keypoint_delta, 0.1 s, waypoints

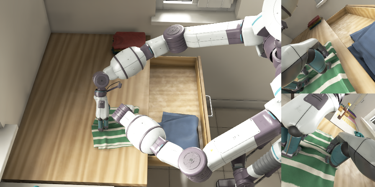R -178 1484 1132, -1 100 -1, -3 -1 -100, 15, tips 23 45 150, 30 77 152, 6 84 153. L -48 1484 1137, 0 100 1, -2 1 -100, 15, tips 23 -46 149, 30 -78 152, 6 -84 152. Base. Camera 1618, 1 74 67, 100 -1 0

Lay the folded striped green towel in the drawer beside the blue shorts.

R500501498500500510500500494t500493501i500504500m500501500 L500500500499500492499500507t499506502i500497501m500498501 B500500500
